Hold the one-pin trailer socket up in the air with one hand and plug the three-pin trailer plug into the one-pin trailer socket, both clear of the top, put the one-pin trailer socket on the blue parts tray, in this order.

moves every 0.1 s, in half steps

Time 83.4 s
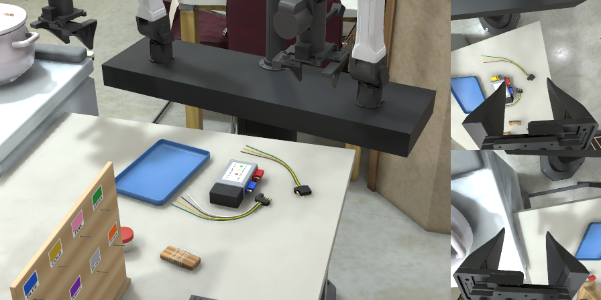C532 R407680663500600502588501453075 L546673590500600499588499453075

L500500500500500500467
L493516495500502500500
L484540484498504500500
L475570471496506500500
L466592463494508501500
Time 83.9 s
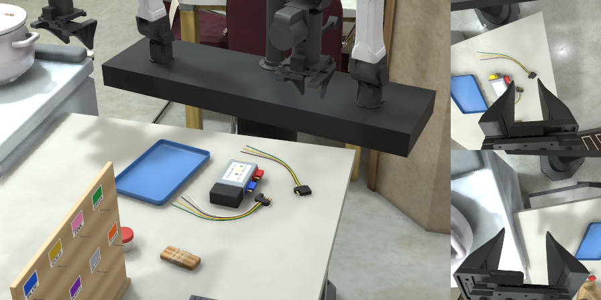C532 R407680663500600502588501453075 L543681586498600496587499452042

L461604458494510503500
L459604456492510503500
L455602453490510503500
L450600449490510505500
L448590443490510505500
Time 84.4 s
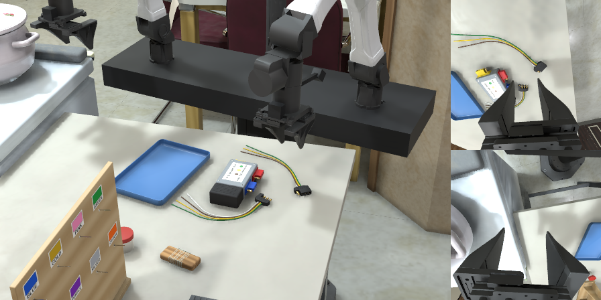C532 R407680663500600502588501453075 L531704573492599487584500446042

L445576436488512505500
L438558432487512507500
L434544427485512508500
L441532434487510507500
L450526447488508505500
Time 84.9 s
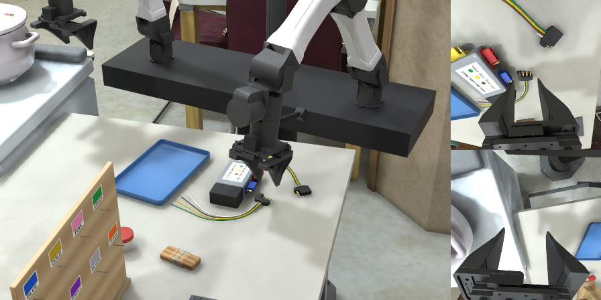C532 R407680663500600502588501453075 L518715559485597479580499439042

L466520465492506503500
hold
hold
hold
L497510492498502504500
L501516492497502508500
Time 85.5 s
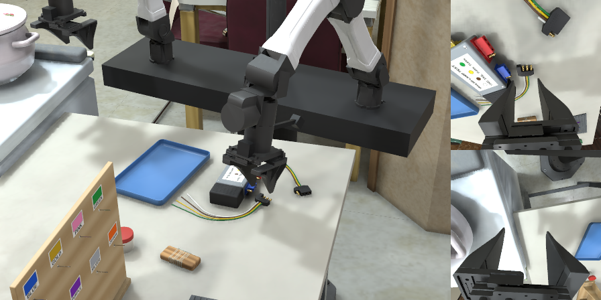C532 R407680663500600502588501453075 L515717556483596477579499439042

L502532498499502506500
L506538503502502502500
L504530500
L504526498
hold
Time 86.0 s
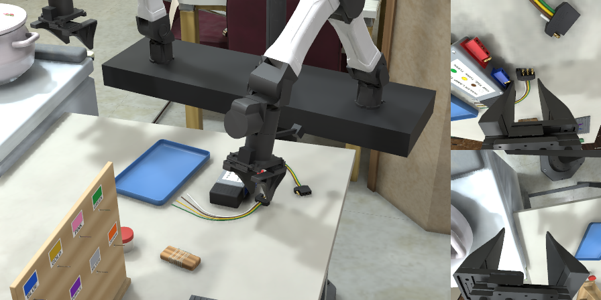C532 R407680663500600502588501453075 L515721555480595476578501438042

L507522505504500498500
hold
hold
L508520503504498498500
L510522503504496498500
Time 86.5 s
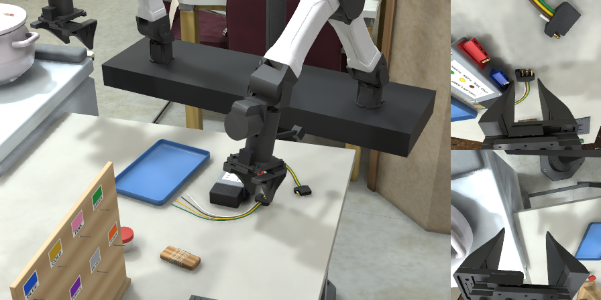C532 R407680663500600502588501453075 L515722555480595476579501438042

L510524501
L508526501502496498500
L506526501
L506524501502498498500
hold
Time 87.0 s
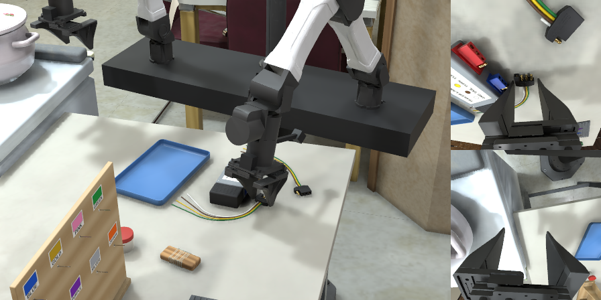C532 R407680663500600502588501453075 L516724555481595476579501439042

hold
hold
L506516501502498498460
L506516501502498498460
L506514501502498498464
hold
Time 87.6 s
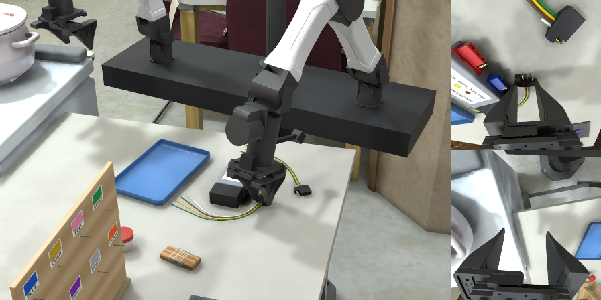C532 R407680663500600502588501453075 L516724555481595476579501439032

L506500497500494498500
L503470492498486500500
L505450487498476502500
L506440483498466504500
L506450479500460504500
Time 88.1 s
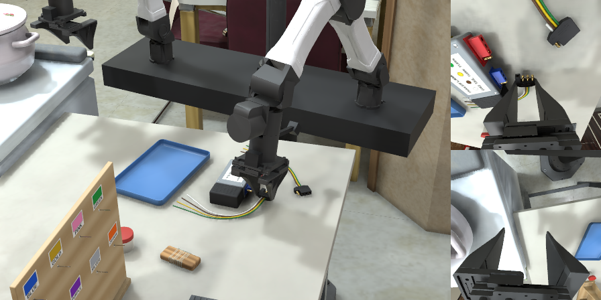C532 R407680663500600502588501453075 L518720555486596476588502453032

L508472479502456502500
L508488481502456500500
L511500487504456500500
L513506491506458497500
L517512492508458497500
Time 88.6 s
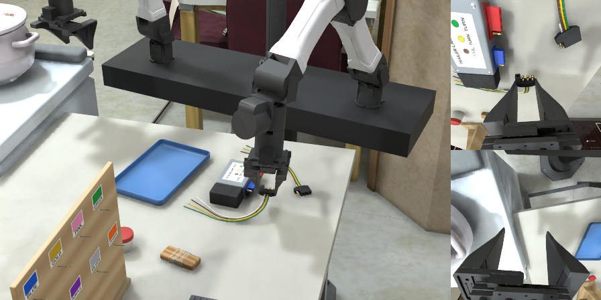C532 R407680663500600502588501453075 L519717552493597475599504487032

L517514490508456497500
L517510490506456497500
L513506489504456498500
L513504489504458498500
R509502493498498502480 L513506487504456498500
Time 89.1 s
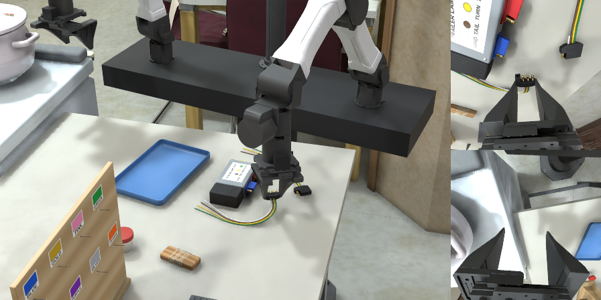C532 R407680663499600502588501453075 L521718550501597478598504522032

R528504479495494507500 L515508486504456498500
R552510462491490511500 L515508488502456496500
R573516448488486515500 L515508490502458496500
R584520439484484516500 L513506491502458496500
R590520436482482516500 L513506489500458496500
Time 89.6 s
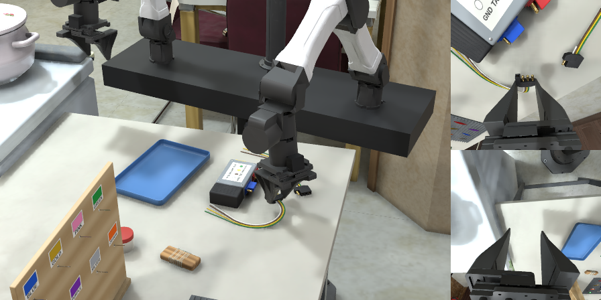C532 R422684651491599492593505463055 L523719548509598480584503554032

R593522434481482514500 L515506488500456496500
R596524435483482512500 L515506488500456496500
R598526435483484510500 L515508488498456496500
R594526436483484508500 L515510488498458496500
R593528432483482506500 L517520492499458494500
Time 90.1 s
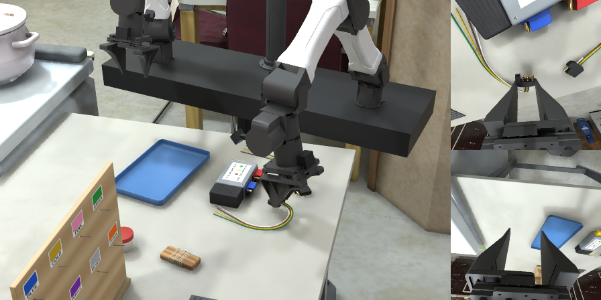C532 R445689634486596475597508477055 L526719546516597483560504580032

R593530430481482506500 L518534498501458494500
R597530431480484504500 L516540498502462496500
R599526431480484502500 L512540497502470498500
R599526429480482500500 L510538499502480498518
R599522425478482498500 L508530501502490498500
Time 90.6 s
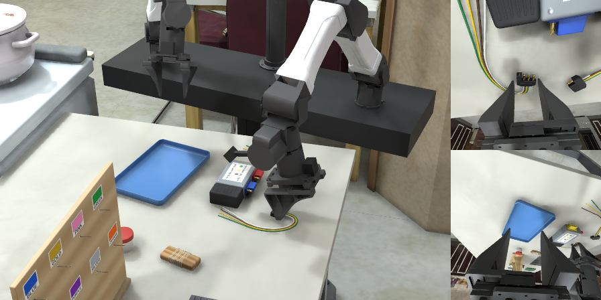C532 R468696617490590457599507491055 L526725545520597486539505592050

R600518421477482496500 L508508501502496502512
R602516421477482496500 L504486502505500510500
R602520421477482494500 L505478506512504517500
R602524423479482494500 L502478504517506524500
R602528425481480492500 L500480500519506530500
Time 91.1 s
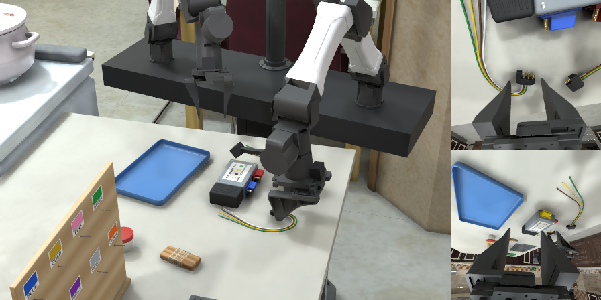C532 R492700600502582442600502506055 L527724546509600496541500591055

R601530429483480492500 L496482496519506530500
R601530433483480492500 L495490494519506530500
R600526435483482494500 L498502498521506530500
R596524437485484496500 L500510504521504530500
R592526436487486495500 L503512506522504532500
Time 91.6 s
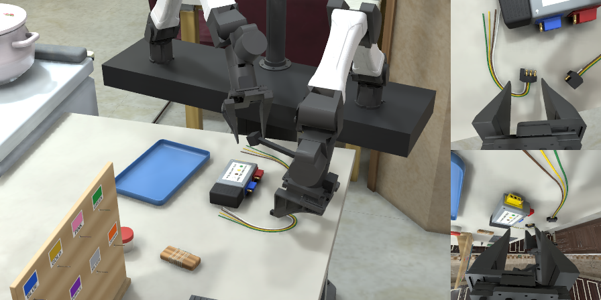C532 R513706584514573433598498519055 L526721545483598510545498589055

R584530439490488499500 L502508504520504532500
R577532445492490503500 L500504498516504535500
R575534452492492503500 L498502496512502535500
R577536451492492503500 L498506500512502535500
R570536456494492505500 L500510502509500531500
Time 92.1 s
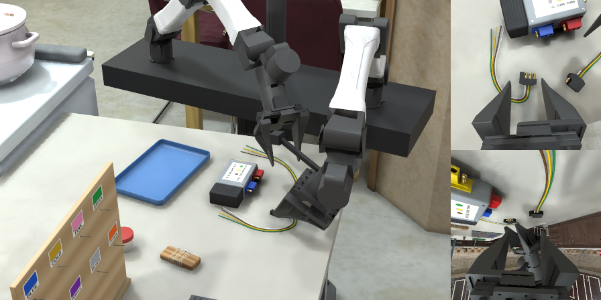C532 R532711570519567429597499525055 L526721545457587522548501588055

R555534466496494504500 L502510500507500527500
R534528480498496504500 L502510502506500519500
R515522494 L502512504
hold
hold
R506524497499496506500 L498510504502506502500
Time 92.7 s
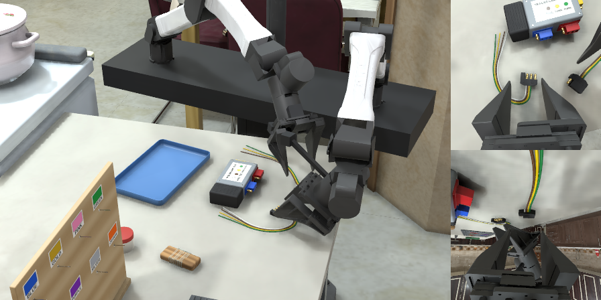C532 R537713566520566428596500527055 L526721545448582524547504588055

R509536493497494508500 L497510506504512500500
R509546489497494508500 L499510506504518500500
R509548489497494508500 L499512508504522500500
R505546493499494506500 L497518510504520500500
R502542498 L497524510504514500500
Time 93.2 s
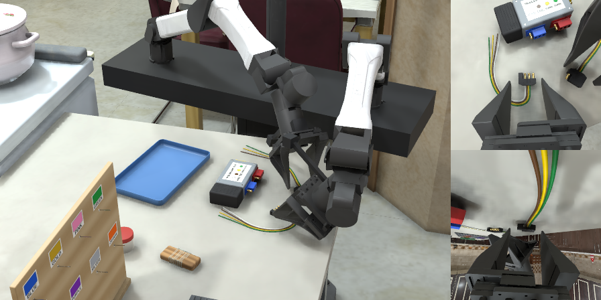C532 R538722565520567429595506531055 L526722546451581531558503581055

R504534500500498502500 L497526508502508500500
R504532502 L496524504
L498520502
L498516502
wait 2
R498524500502504502500 L496514504502504498500
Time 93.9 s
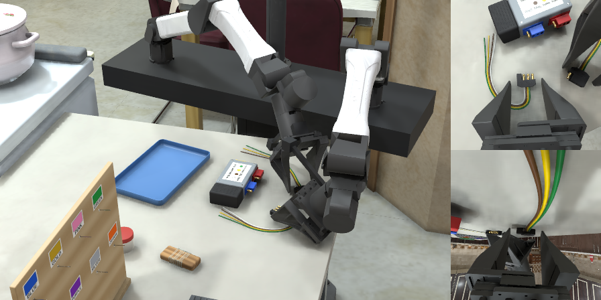C532 R539723564520566428595505532055 L525724547452581533560503580055

R498520498504506500500 L495512507
R498518500504506500500 L495512507504504498500
R502518504
hold
L501512506
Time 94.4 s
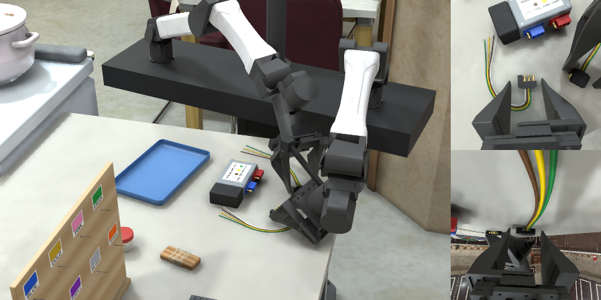C532 R539723564519566428595504529055 L525724547452581534561503579055

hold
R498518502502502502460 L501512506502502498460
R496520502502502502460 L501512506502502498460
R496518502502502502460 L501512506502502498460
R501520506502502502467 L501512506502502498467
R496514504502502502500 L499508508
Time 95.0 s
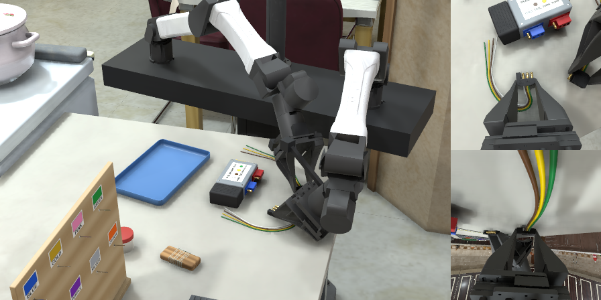C532 R539723564519566428596504529032 L525724547452581534561503579032

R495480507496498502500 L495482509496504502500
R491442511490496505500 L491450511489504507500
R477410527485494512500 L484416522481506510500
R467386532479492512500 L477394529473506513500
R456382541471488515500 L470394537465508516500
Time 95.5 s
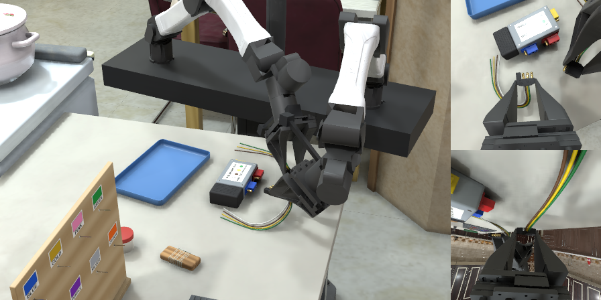C532 R532712570517563424593515533032 L522711552449582527563514576033

R448392544468484518500 L467406548462508516500
R439416553468484522500 L468424558462510516500
R436434557468486524500 L469436564464510516500
R434446563471486525500 L469442564466510518500
R431452566471486527500 L468442562466510518500
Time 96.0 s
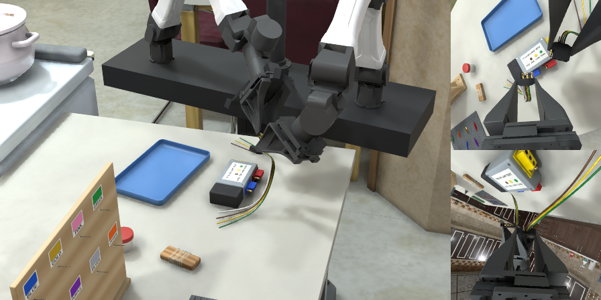C532 R517697583517546413583541538032 L515695566440580507565544562032

R430452564471488527500 L468440560464510520500
R430450562471492527500 L468440562464510522500
R430450560469492528500 L470444562466510522500
R426450560469494528500 L470446562466510524500
R428450562471496527500 L470450560468510524500
